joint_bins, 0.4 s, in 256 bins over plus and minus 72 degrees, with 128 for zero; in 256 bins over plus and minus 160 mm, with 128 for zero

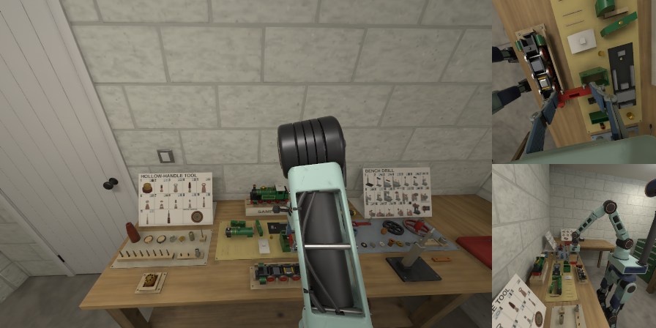R joints -10 33 -25 112 22 38 61, 478 -83 121, 1 0 -100, 100 1 1, 73. Torso joints 452. Base. Camera 11 132 759, 88 -3 -48, -3 -100 0

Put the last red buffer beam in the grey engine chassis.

103 119 129 148 128 116 149 115 128 128 128 128
